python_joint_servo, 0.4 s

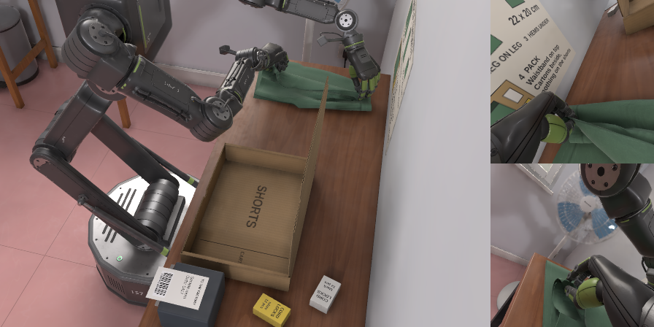R joints 50 -5 -89 80 26 -31 28, 362 287 35, 12 36 -93, 30 88 38, 0, tips 18 44 122, 25 58 126, 4 57 125, -12 52 122, -28 53 109. L joints 57 28 -53 47 88 -53 -51, 646 217 31, 7 -7 -100, -65 76 -10, 0, tips 12 -52 119, 19 -61 127, 2 -58 126, -12 -51 121, -27 -53 109. Torso joints 407. Base. Camera 552 -1055 1041, -14 67 -73, 98 20 0
right.servo_j([0.870, -0.092, -1.550, 1.388, 0.452, -0.545, 0.494])
right.gripper.move(0.000)
right.move_thumb(0.018, 0.044, 0.122)
right.move_index(0.025, 0.058, 0.126)
right.move_middle(0.004, 0.057, 0.125)
right.move_ring(-0.012, 0.052, 0.122)
right.move_little(-0.028, 0.053, 0.109)
left.servo_j([0.993, 0.497, -0.917, 0.822, 1.533, -0.919, -0.896])
left.gripper.move(0.000)
left.move_thumb(0.012, -0.052, 0.119)
left.move_index(0.019, -0.061, 0.127)
left.move_middle(0.002, -0.058, 0.126)
left.move_ring(-0.012, -0.051, 0.121)
left.move_little(-0.027, -0.053, 0.109)
torso.move(0.407)
base.move(0.000, 0.000, 0.000)

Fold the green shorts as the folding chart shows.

right.servo_j([0.876, -0.118, -1.558, 1.356, 0.467, -0.534, 0.485])
right.move_thumb(0.020, 0.071, 0.106)
right.move_index(0.020, 0.037, 0.117)
right.move_middle(0.005, 0.048, 0.120)
right.move_ring(-0.013, 0.052, 0.121)
right.move_little(-0.028, 0.054, 0.109)
left.servo_j([0.998, 0.493, -0.896, 0.778, 1.556, -0.927, -0.951])
left.move_thumb(0.019, -0.072, 0.108)
left.move_index(0.020, -0.037, 0.116)
left.move_middle(0.005, -0.048, 0.121)
left.move_ring(-0.012, -0.050, 0.121)
